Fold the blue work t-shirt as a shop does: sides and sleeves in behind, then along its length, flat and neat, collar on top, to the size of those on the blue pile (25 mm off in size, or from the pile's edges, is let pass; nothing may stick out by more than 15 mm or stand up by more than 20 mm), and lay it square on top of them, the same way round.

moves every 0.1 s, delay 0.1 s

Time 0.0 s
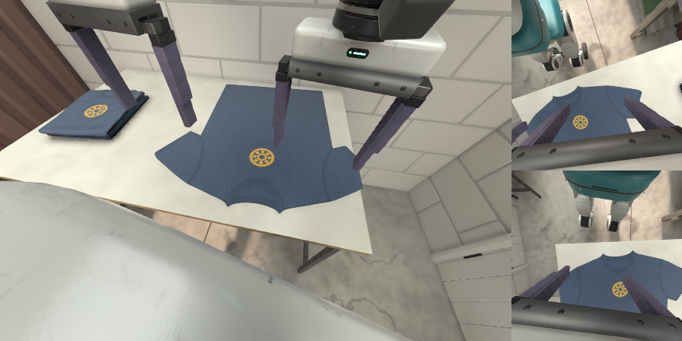C553 R526551299500600500408500538128e589496261 L455542316500600500408500538128e389482279 E522553

hold
E510497
E536489
E568479
E594471
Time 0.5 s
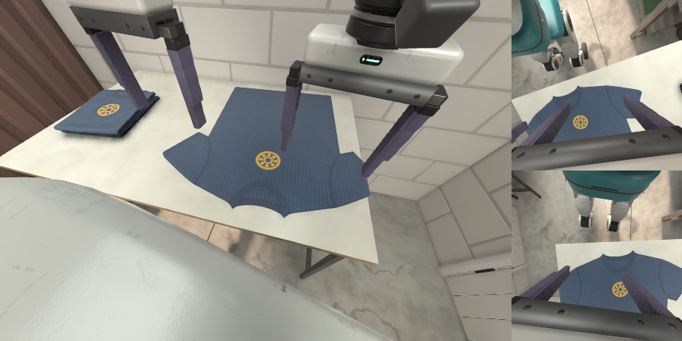C551 R534552295500600500413500549128e592496248 L466543320500600500413500549128e396483291 E530551

E602469
E590473
E559482
hold
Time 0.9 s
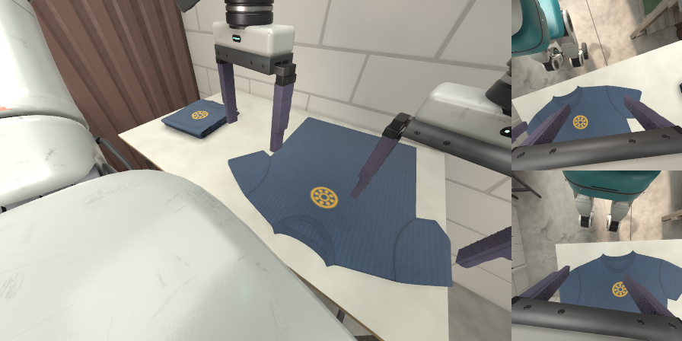C544 R557555274500600500439500579128e593499209 L504546324500600500438500579128e429485324 E552544

hold
hold
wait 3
E499500
E485504
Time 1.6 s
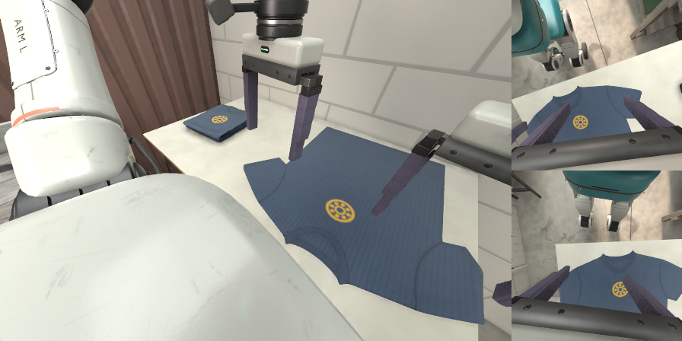C543 R559555272500600500442500581128e592499205 L507546323500600500441500581128e432486326 E554543

E456510
E422518
E394524
E381527
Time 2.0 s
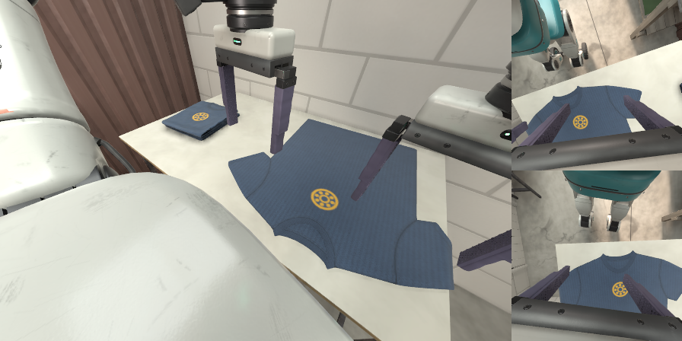C546 R548554284500600500426500567128e595498226 L487545324500600500426500567128e413485311 E542546

E385526
E406521
E440514
hold
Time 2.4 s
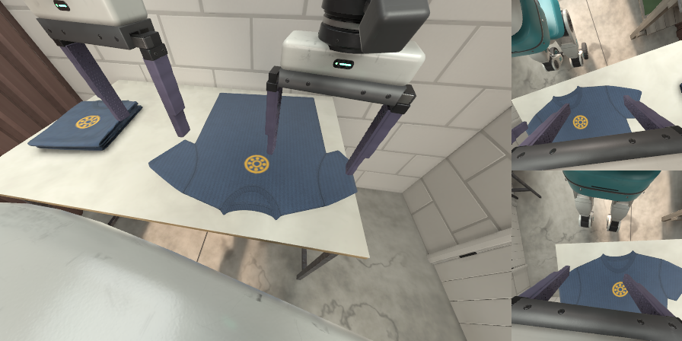C552 R517552302500600500404500526128e584496271 L444543309500600500404500526128e384482265 E515552

hold
hold
hold
hold
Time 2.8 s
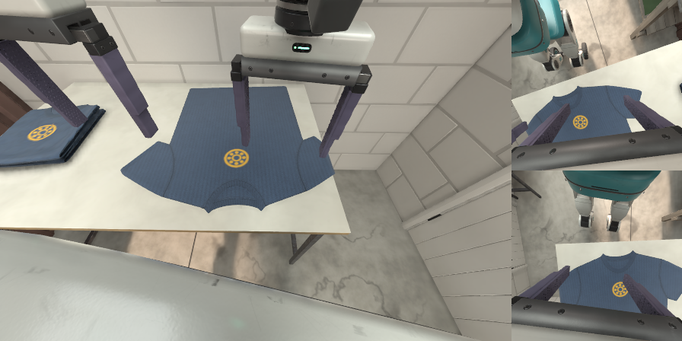C553 R512551303500600500402500520128e581495277 L439542306500600500402500520128e382482257 E512553

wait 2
L499500500
L497501500500499500500
L494501501501497499500
L490502502501495499500e494505493
L486503502501493499500e493505490
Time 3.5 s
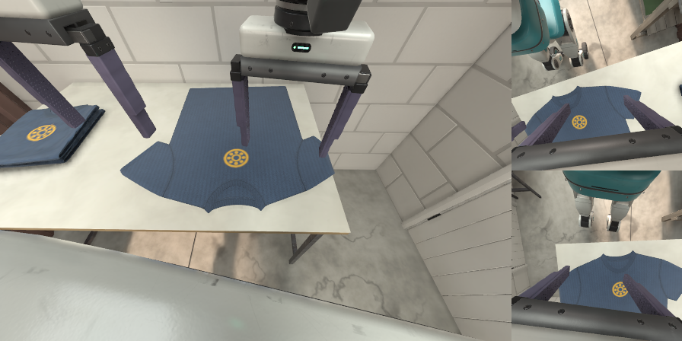C553 R512551303500600500402500520128e581496277 L437543306501600501401501517128e380483255 E512553

L484504501501492498500e490508489
L483506501501491497500e488512488
L481508501500491497500e488514488
L481510500500490497500e487516488
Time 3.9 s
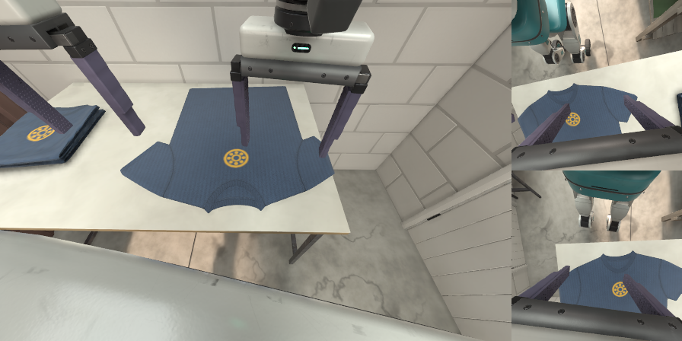C553 R512552303500600500402500520128e581496277 L430545307505600503400505504128e375489250 E512553

L481512500500489496500e486519488
L482515499500489496500e486523489
L485518499499490495500e487525491
L489521499498491495500
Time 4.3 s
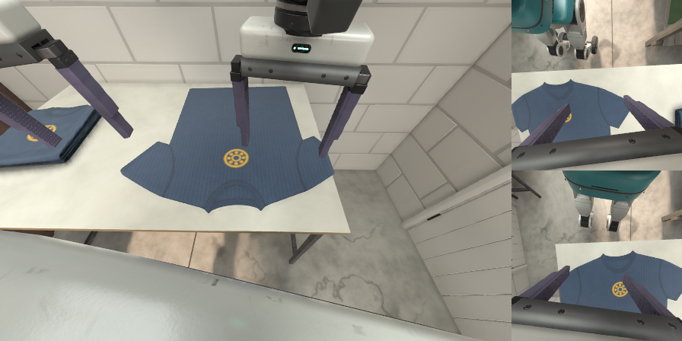C553 R512552303500600500402500520128e581496277 L422551307511599504401511488128e368499245 E512553

L493523499498492495500
L498524499498493495500e490532500
L503525499497494495500e491533503
L508526499496496495500e494531508
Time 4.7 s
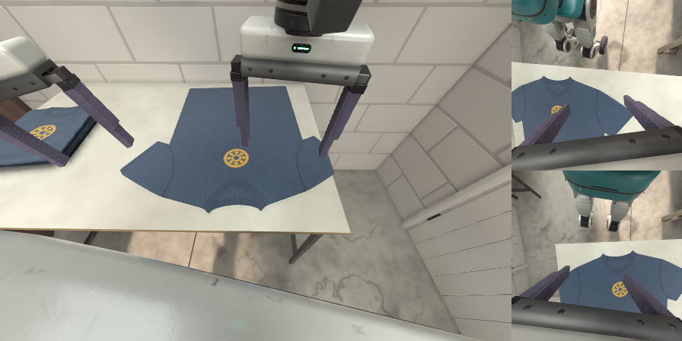C553 R512551303500600500402500520128e581496277 L420561306520598502405520476128e364512245 E512553

L514526500497498496500e496531512
L518525501497500497500e498530517
L520523501497501498500e500526521
L523521501497502499500
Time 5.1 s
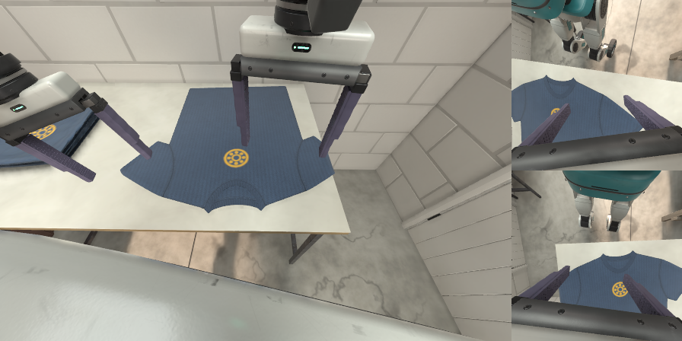C553 R512551303500600500402500520128e581495277 L426572306526597498407524473128e363525252 E512553

L524518501498504500500
Re500500500 L524516501499505501500e507514525
L523514502500505502500e508507526
L523513502501505504500e510504527
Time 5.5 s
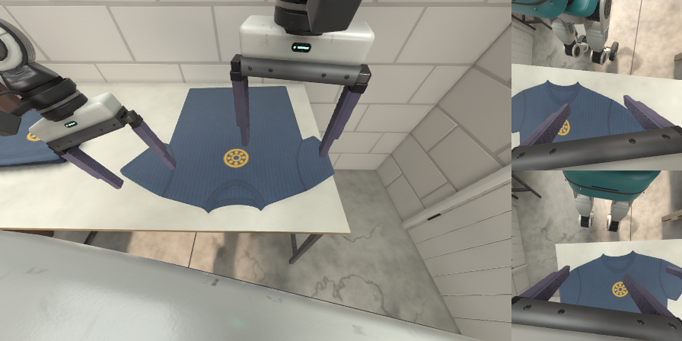C553 R512551303500600500402500520128e581495277 L436580307525597494405523477128e366532263 E512553

L520512501501505505500e510500526
L515509501501505506500e511498524
L512507501502505506500e510496521
L510506501503505506500e510493519
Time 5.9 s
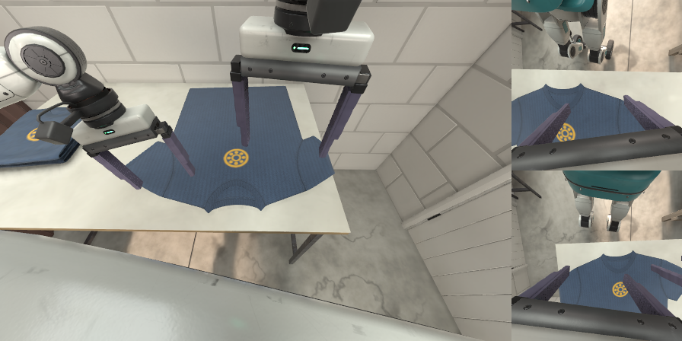C553 R512551303500600500402500520128e581495277 L444585308516599493402515485128e372531274 E512553

L508505502503504506500e509492517
Re501499499 L506504502502504506500e509491514
L504503503502503505500e507491511
L502502503503502505500e508492510
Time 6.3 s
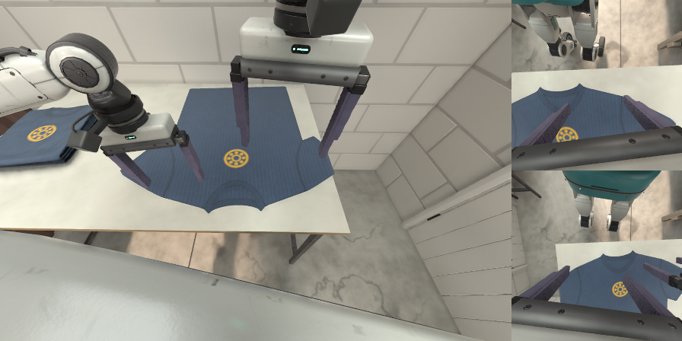C553 R512552303500600500402500520128e581495277 L448587308506600497400506492128e376527280 E512553

L501501502502502504500
L500501501502502503500e505495505
L500501501
hold
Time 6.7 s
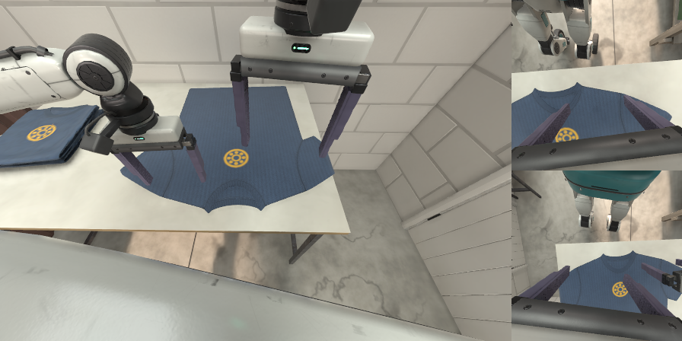C553 R512551303500600500402500520128e581495277 L448587309500600500400500495128e378525283 E512553

hold
L500500500500500501500
hold
L500500500500500500500
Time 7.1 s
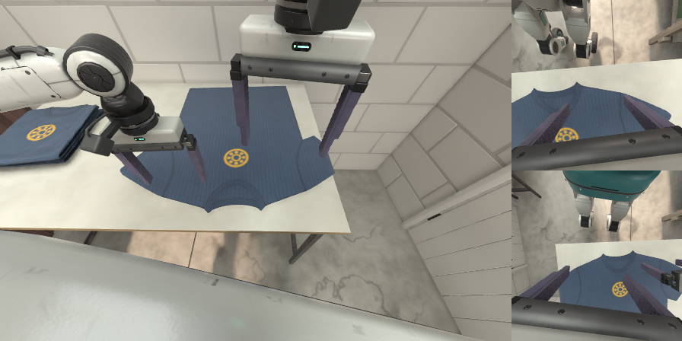C553 R512551303500600500402500520128e581495277 L448587309500600500400500495128e378525283 E512553

L500502500500500500490
L500507500
L500513500500500500469
L500520500
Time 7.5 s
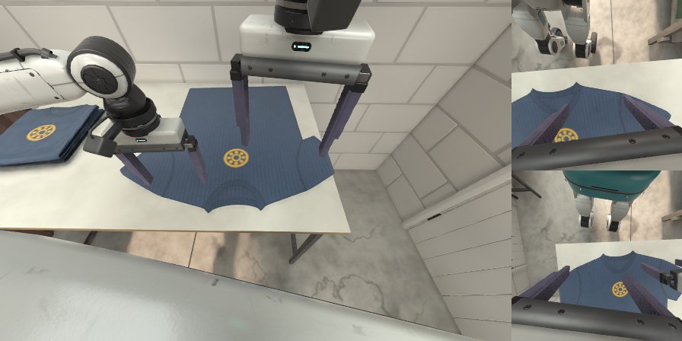C553 R512551303500600500402500520128e581495277 L448589309500600500400500495120e378526283 E512553

L500524500500500500468
L500525500
L500525500500500499479
L500525500e500505500
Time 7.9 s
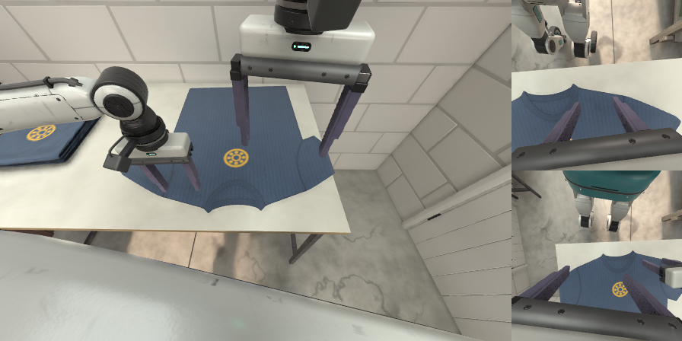C553 R512551303500600500402500520128e581495277 L448600309500600500400500495067e378530283 E512553

L499523500500500500489
L500517501
L500512500
hold
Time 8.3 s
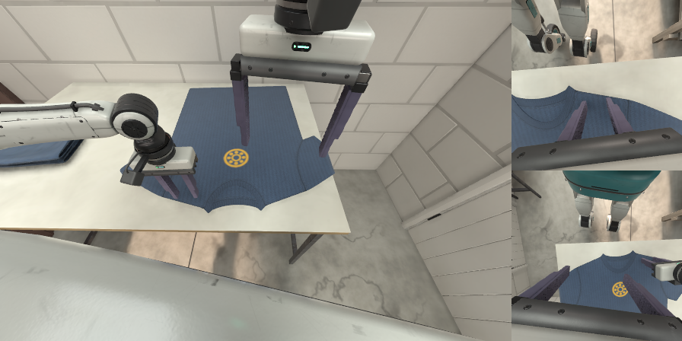C553 R512551303500600500402500520128e581495277 L448609310500600500400500495046e378531284 E512553

L500501500
hold
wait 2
L500501500
L500502500
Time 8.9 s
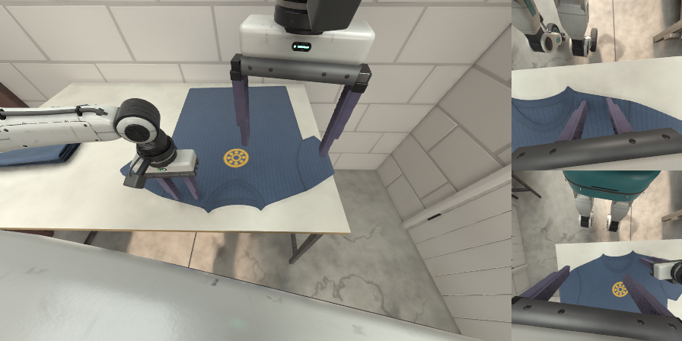C553 R512551303500600500402500520128e581495277 L448609310500600500400500495046e378532284 E512553

hold
L500501500
L500501500
L500502500
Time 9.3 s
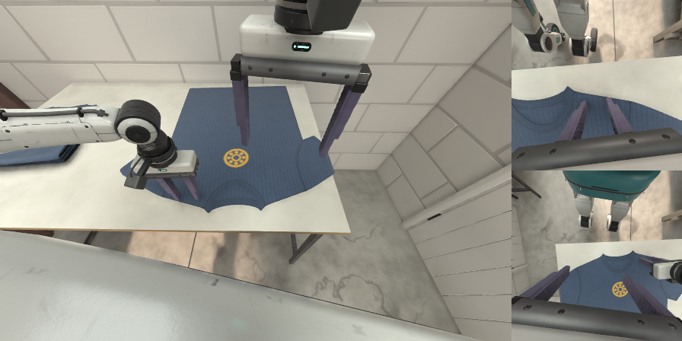C553 R512551303500600500402500520128e581495277 L448610310500600500400500495046e378532284 E512553

hold
L500501500
L500501500
L500502500
hold
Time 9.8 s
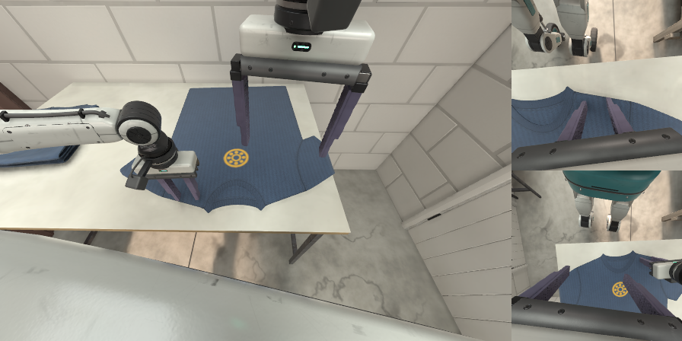C553 R512551303500600500402500520128e581495277 L448611310500600500400500495046e378532284 E512553

L500501500
L500501500
hold
L500501500
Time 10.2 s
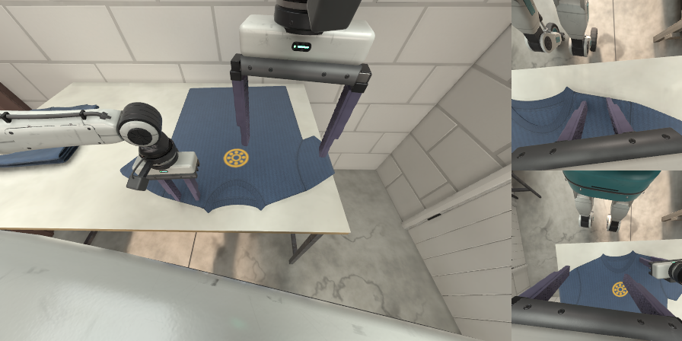C553 R512551303500600500402500520128e581495277 L448611310500600500400500495046e378532284 E512553

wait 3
L500501500
hold
L500502500
L500502500
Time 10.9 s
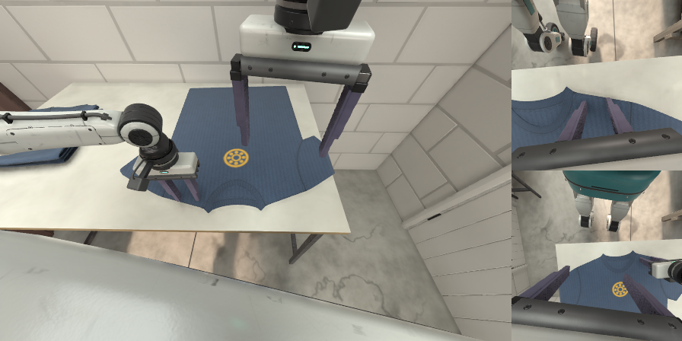C553 R512551303500600500402500520128e581495277 L448612310500600500400500495046e378533284 E512553

L500502500
L500503500
hold
hold
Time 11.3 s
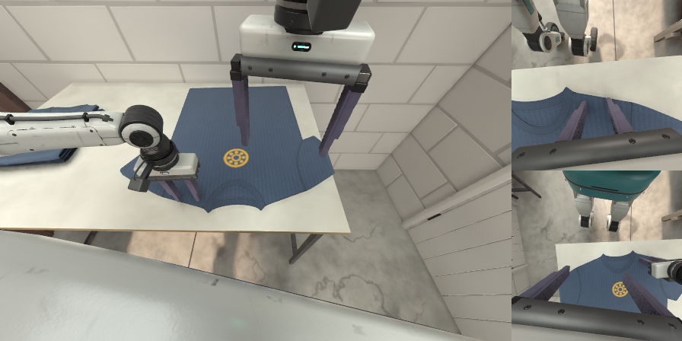C553 R512551303500600500402500520128e581495277 L448613310500600500400500495046e378533284 E512553

L500503500
hold
hold
L500502500
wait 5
L500503500500500500494
hold
L500502499500500500494
hold
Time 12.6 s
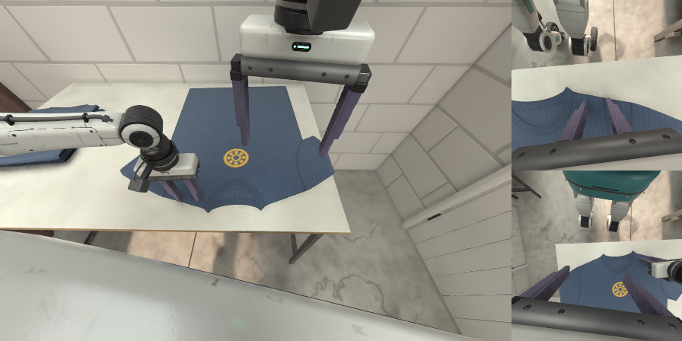C553 R512551303500600500402500520128e581495277 L448613310500600500400500495040e378533284 E512553

L499502499499500500495
L499503499
hold
hold
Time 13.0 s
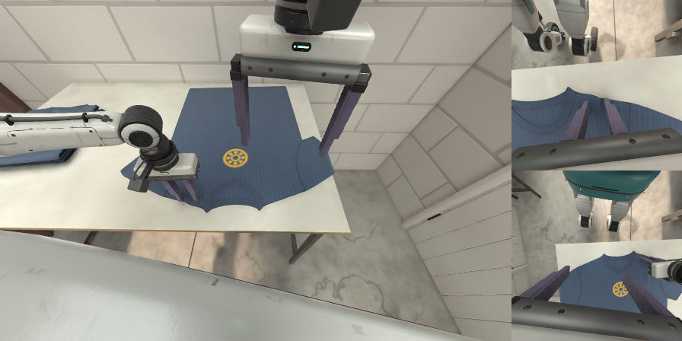C553 R512551303500600500402500520128e581495277 L448613310501600500400501495035e378533284 E512553

L499502500500500501494
hold
L500503499
hold
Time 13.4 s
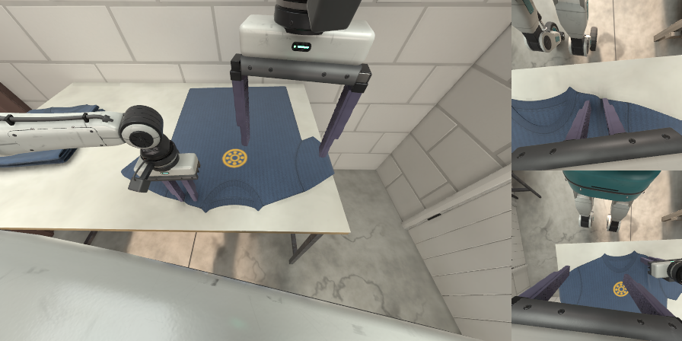C553 R512551303500600500402500520128e581495277 L448613310500600500400500495029e378533284 E512553

L499503499499500500495
hold
L499502499
hold
L499503500500500500495
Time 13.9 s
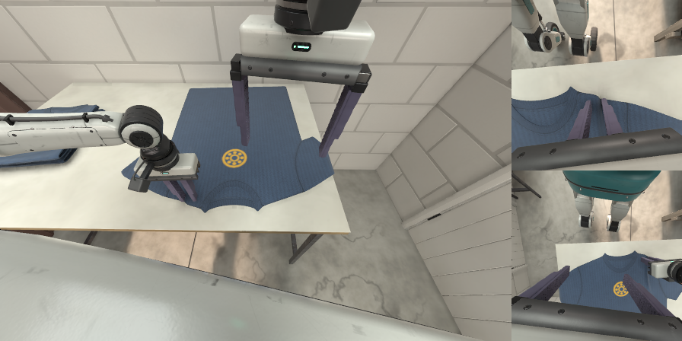C553 R512551303500600500402500520128e581495277 L448613310500600500400500495024e378533284 E512553

hold
hold
hold
L499503499499500501494
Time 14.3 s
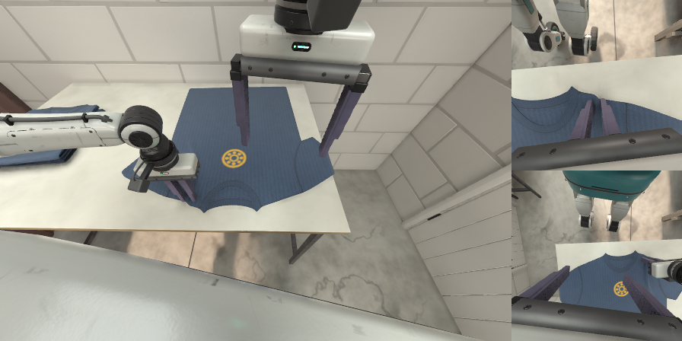C553 R512551303500600500402500520128e581495277 L448613310501600500400501495020e378533284 E512553

hold
L499502499
hold
L499503499500500500496
hold
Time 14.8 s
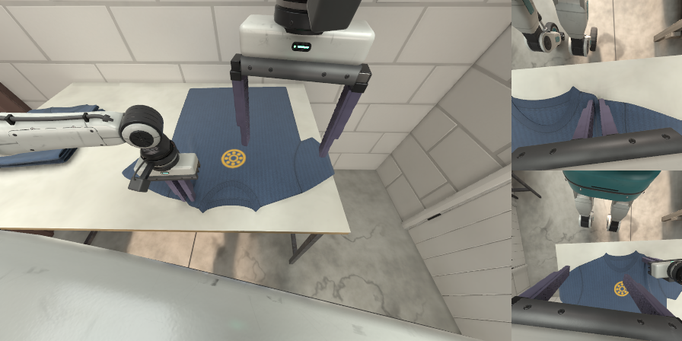C553 R512551303500600500402500520128e581495277 L448613310500600500400500495011e378533284 E512553

hold
L500502499
L500502499499500500496
hold
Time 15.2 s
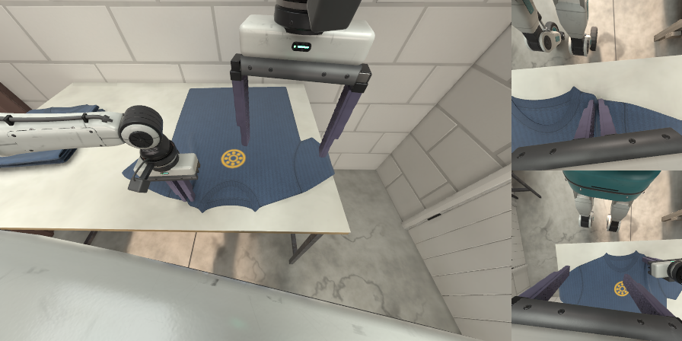C553 R512551303500600500402500520128e581495277 L448613310500600500400500495005e378533284 E512553

L499503500500500500503
hold
L500500500
hold
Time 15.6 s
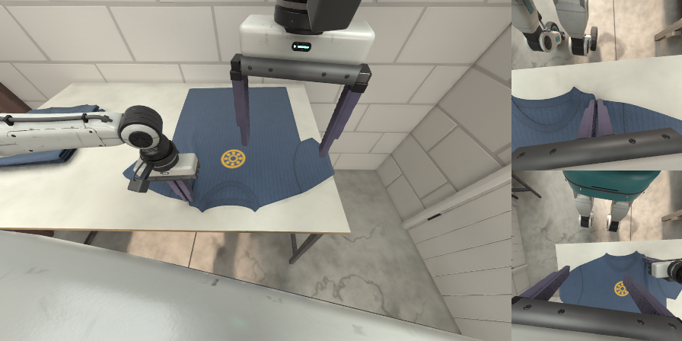C553 R512551303500600500402500520128e581495277 L448613310500600500400500495006e378533284 E512553

hold
hold
hold
L500501500500500500495
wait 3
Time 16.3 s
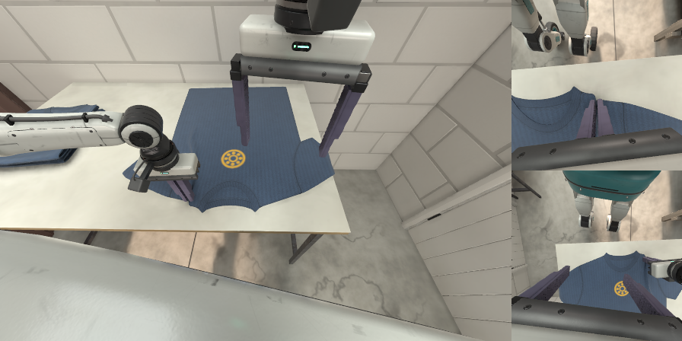C553 R512551303500600500402500520128e581495277 L448613310500600500400500495003e378533284 E512553

hold
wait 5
R509502499500503500495 L500494498500502500500
R520503498500506500485 L501487497500503500500
R533505497500508500500 L502480496500505500500
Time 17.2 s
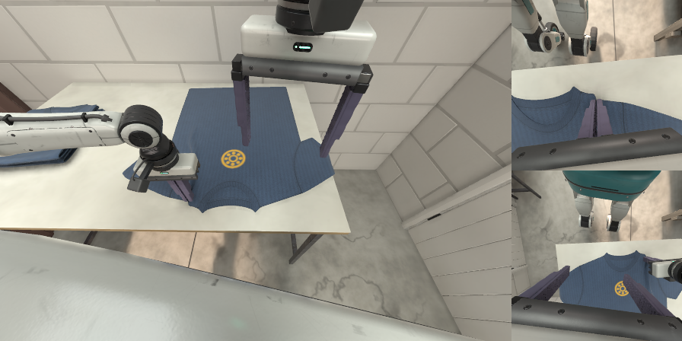C553 R514552303500600500403500523126e585496275 L448611309500600500400500497003e378532283 E512553

R541507496500511500488 L502475494499507500500
R545508496500512500500 L503473494499507500500
R545508496500512500492e536506478 L503474494499507501500
R544508496499512499500 L503476495500509501500
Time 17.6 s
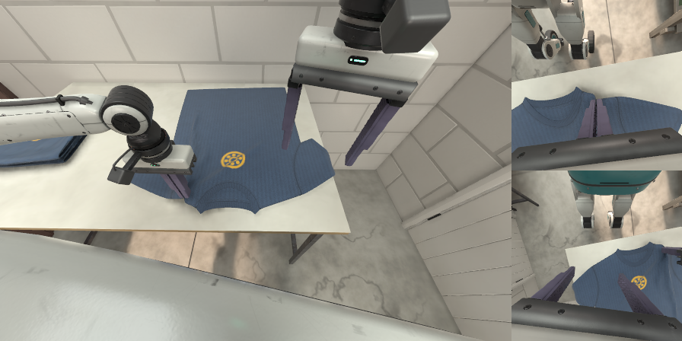C553 R532555301499600501408499539096e602499267 L449600307500600500400500507003e378529283 E512553

R544507496499511499494 L504477495500510500500
R544507497500511500500 L505477495499510500500
R545508497500511500493 L505478495499511500500
R545509497500511499500 L505479496500511500500
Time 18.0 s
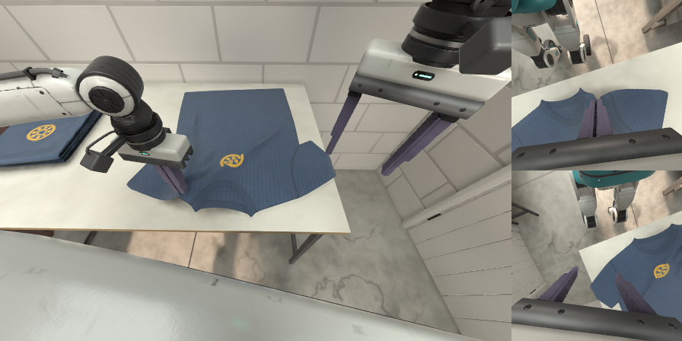C553 R552558300499600500416499554083e615504257 L451590305500600500402500522003e379526285 E512553

R544508497500511499494e522509473 L505480496500511500500
R544508497499511499500e521509472 L507480496500511500500
R545508498500511500493e518511473 L507480496500511500500
R545508498500511500500e516512474 L507481496500511500500e506489505
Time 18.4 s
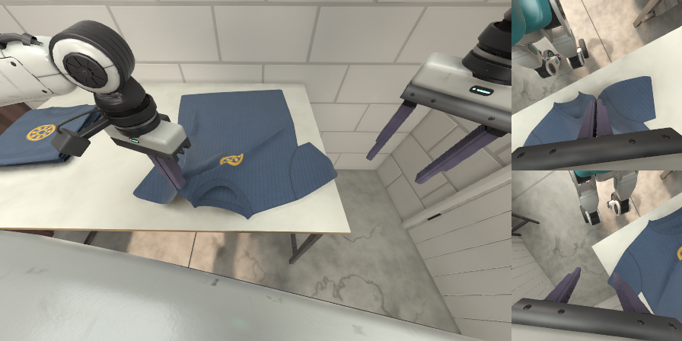C553 R571562298500600500426500567070e625509244 L454581303500600500407500538003e381522287 E512553

R544508498500511499494e514511475 L508482496499511500500
R544508498500511499500 L508483496499511500500
R543508498500510499496 L508485497500511500500
R535507498500509500500 L507488498500509500500
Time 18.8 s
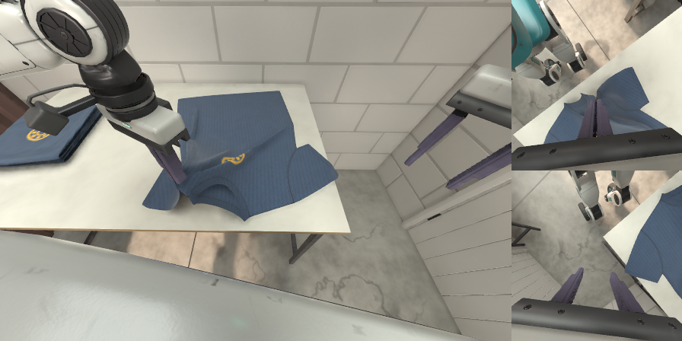C553 R591565298500600500438500579059e630514234 L457573301500600499415500553003e384518290 E512553

R525505499500506500500 L505491498500507500500
R513503500500503499500 L502496499
hold
hold
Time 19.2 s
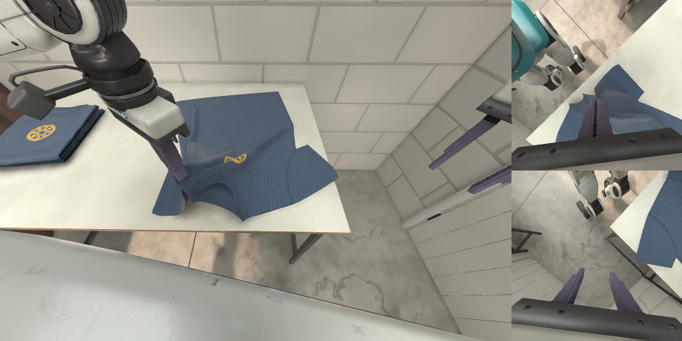C553 R600567297499600500445500583059e631516231 L459570301500600500420500559003e386517291 E512553

hold
hold
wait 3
B500500501
B500500506
